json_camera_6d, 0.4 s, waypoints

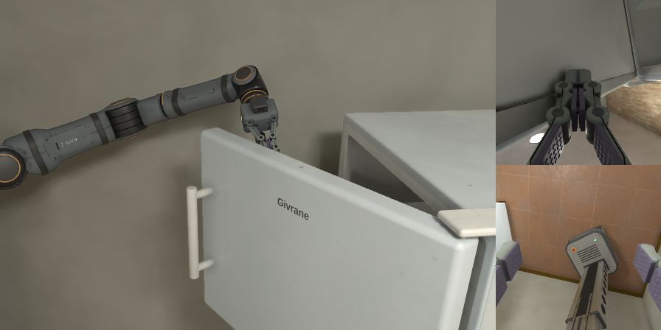R -838 227 517, 20 97 17, -98 20 0, 106. L 50 -17 954, 21 77 -60, 98 -19 9, 0. Camera 1850, 2 -93 -37
{"right": {"position": [-0.838, 0.227, 0.517], "rotation": [0.035, 0.168, -0.985, -0.980, 0.201, -0.001], "gripper": 0.106}, "left": {"position": [0.050, -0.017, 0.954], "rotation": [0.045, 0.609, 0.792, 0.977, -0.192, 0.092], "gripper": 0.000}}

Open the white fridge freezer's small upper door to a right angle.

{"right": {"position": [-0.839, 0.228, 0.516], "rotation": [0.036, 0.169, -0.985, -0.979, 0.202, -0.001], "gripper": 0.106}, "left": {"position": [-0.023, 0.010, 0.888], "rotation": [0.046, 0.640, 0.767, 0.999, -0.022, -0.043], "gripper": 0.000}}
